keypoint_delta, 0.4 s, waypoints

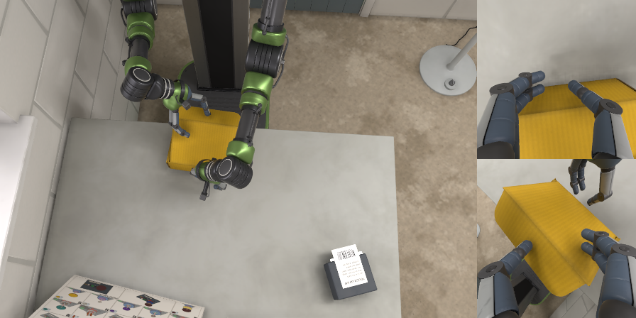R -143 1284 534, 42 82 -39, -72 4 -69, 76, tips 0 -47 145, 12 46 147, -12 47 146. L -103 1379 372, -8 99 6, -94 -10 32, 36, tips 0 27 145, 12 -26 147, -12 -26 146. Base. Camera 1435, -1 95 31, 100 1 0

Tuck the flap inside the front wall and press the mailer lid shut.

R507500507490503484490497496t500500500i500500500m500496500 L498500511496500505504500499t500500500i500500500m500500500 B500500500
